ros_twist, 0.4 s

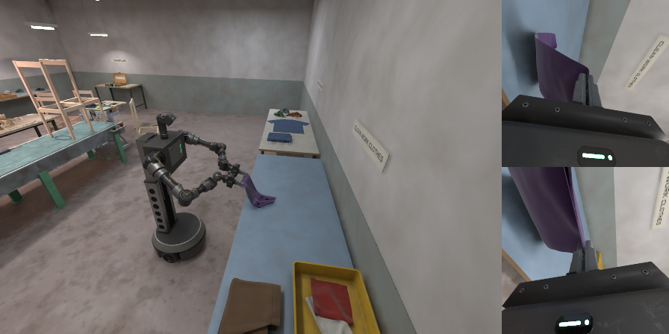R 736 -135 214, 97 0 -23, 23 0 97, 2. L 736 19 216, 97 -10 -23, 23 0 97, 2. Base. Camera 1011 -1486 1180, -13 85 -50, 99 16 2

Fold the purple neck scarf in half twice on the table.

right_twist: {linear: {x: -0.003, y: 0.000, z: 0.109}, angular: {x: 0.01, y: 0.04, z: 0.01}}
right_gripper: {position: 0.000}
left_twist: {linear: {x: -0.004, y: 0.000, z: 0.108}, angular: {x: 0.00, y: 0.05, z: -0.01}}
left_gripper: {position: 0.000}
cmd_vel: {linear: {x: 0.000, y: 0.000}, angular: {z: 0.000}}
